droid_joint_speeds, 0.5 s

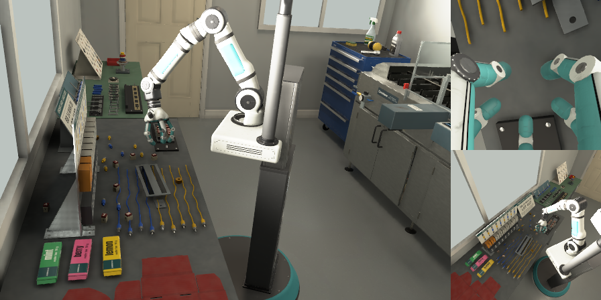R joints -4 24 121 22 55 32, 425 106 81, -31 28 -91, 66 -63 -42, 62, tips 0 -39 146, 37 -12 146, 23 31 147, -23 32 147, -37 -12 146. Torso joints 693. Base. Camera -221 1751 883, 19 -89 -42, -97 -24 8

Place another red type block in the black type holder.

[-0.18, 0.18, -0.11, 0.07, 0.01, -0.07, 0.61, 0.000, 0.000, 0.000, 0.000, 0.000, 0.000, 0.000, 0.000, 0.000, 0.000, 0.000, 0.000, 0.000, 0.000, 0.000, 0.000, 0.000, 0.000, 0.000]
